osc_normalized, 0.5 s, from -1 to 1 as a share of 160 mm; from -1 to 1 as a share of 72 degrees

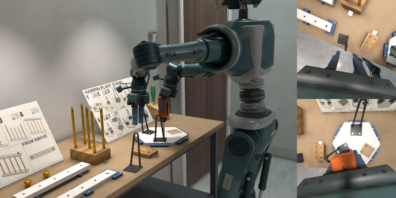R 410 60 174, 32 7 -95, 24 -97 1, 42. L 350 341 196, -3 14 -99, 14 -98 -15, 40. Base. Camera -539 1492 647, 57 -79 -24, -82 -58 -4

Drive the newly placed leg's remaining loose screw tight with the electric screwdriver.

[-0.007, 0.011, 0.048, 0.000, -0.001, 0.088, 0.42, 0.063, 0.029, -0.009, 0.000, -0.001, -0.021, 0.26, 0.000, 0.000, 0.000]
